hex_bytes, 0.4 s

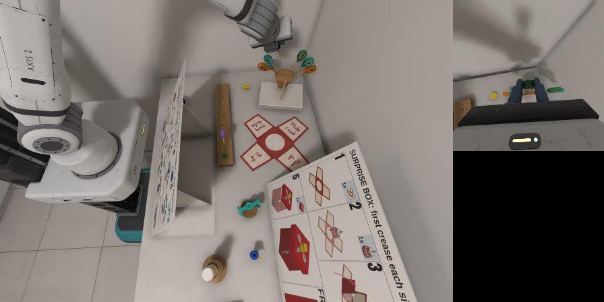R 125 431 582, 36 72 59, 93 -32 -17, 24. Camera 636, -7 90 44, 100 7 0

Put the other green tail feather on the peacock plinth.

7847FB81180A8087E5D3A
